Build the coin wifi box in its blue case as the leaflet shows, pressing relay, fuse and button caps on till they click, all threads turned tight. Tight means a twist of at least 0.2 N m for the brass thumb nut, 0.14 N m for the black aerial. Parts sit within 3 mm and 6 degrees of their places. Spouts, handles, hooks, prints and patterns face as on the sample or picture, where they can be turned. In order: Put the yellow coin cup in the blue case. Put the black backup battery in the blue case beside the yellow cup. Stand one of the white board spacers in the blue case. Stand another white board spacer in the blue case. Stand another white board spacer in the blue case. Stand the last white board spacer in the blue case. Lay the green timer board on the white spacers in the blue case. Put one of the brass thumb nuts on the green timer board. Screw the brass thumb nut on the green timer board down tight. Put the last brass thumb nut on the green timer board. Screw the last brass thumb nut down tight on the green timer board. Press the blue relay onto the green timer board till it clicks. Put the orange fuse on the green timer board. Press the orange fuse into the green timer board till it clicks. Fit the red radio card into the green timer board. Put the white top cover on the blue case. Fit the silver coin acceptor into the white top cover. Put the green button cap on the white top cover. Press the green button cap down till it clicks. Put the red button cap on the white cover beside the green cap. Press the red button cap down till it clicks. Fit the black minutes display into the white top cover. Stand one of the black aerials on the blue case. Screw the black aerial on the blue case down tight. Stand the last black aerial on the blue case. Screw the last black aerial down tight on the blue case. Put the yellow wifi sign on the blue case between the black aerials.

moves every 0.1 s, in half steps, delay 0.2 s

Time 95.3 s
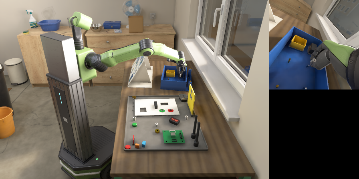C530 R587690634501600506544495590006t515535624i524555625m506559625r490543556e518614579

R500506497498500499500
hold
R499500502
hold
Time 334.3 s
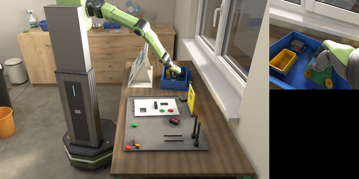C530 R577694635498594534598508484011t515528624i515564625m506545563r490543555e512590607

R500500496
hold
R499500498
R502500499
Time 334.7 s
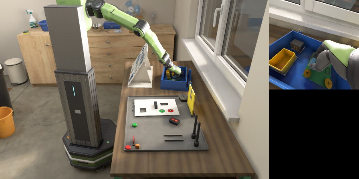C530 R577695635498594534598508484011t515528624i515564625m506545563r490543555e511591606

R502502499
R502502499499500498500
R502502499496500495500
R501500502492500493500
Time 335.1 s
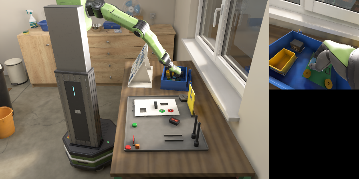C530 R577695634498594534598508484011t516528624i515564625m506545563r490543555e511591606

R499500503489500492500
R497502504489500492500
R496502502493500495500t499512497
R498502501496500497500
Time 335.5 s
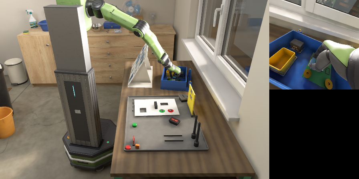C530 R577695635502596529599502484011t516528624i515564625m506545563r490543555e511591606

R498502501
R498504501
hold
hold
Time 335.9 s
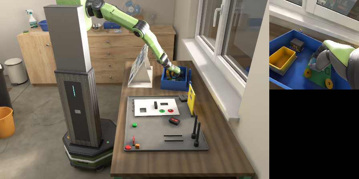C530 R577695635504596526599500484011t516528624i515564625m506545563r490543555e511591606

hold
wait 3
R500504500t500522492i504479493m500499501r500500501
R500506500t502535484i506466484r500500502
R500506500500500500500t504541479i508460478r500500501
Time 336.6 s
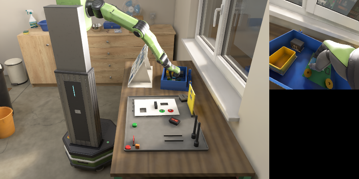C530 R577696635504596526599500484011t516528624i515564625m506545563r490543555e511592606

hold
R503510501502500499500i507460478m500501499
R504516500r500500499
R505520497501498497500
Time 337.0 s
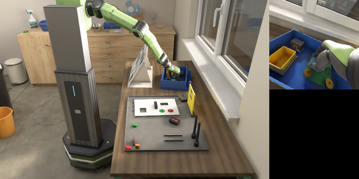C530 R577696635505596526599500484009t516530623i516564625m506544564r490543557e510592606

R505526497t504539480i508459477
R508528498
R509530500502500499500
R507530501
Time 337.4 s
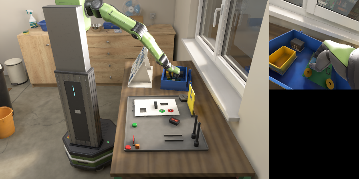C530 R577697635506596527599498484010t517528623i516562624m506545563r490543556e509596606

R505528502
R503528501i507463479
R502528499
hold
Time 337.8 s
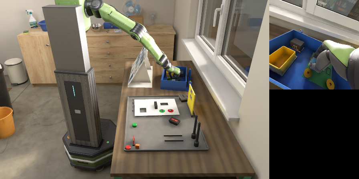C530 R577697635507596527599498484011t517527623i516561624m506545563r490543556e508597606

R504526498
R504518498499500503500
R501512502
R501506502499502503500
R498500501499502503500
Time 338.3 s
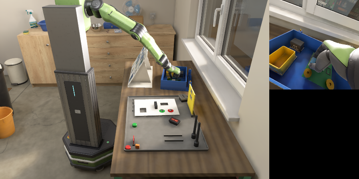C530 R577697635506596527599498485011t517527623i516561624m506545563r490543556e509596606

R498500501
R496500502
R496498502
R498500501
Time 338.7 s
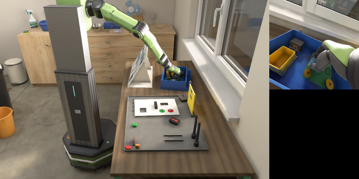C530 R577696635505596526599499484011t517527623i516561624m506545563r490543556e510593606

Ri508461478
hold
hold
hold
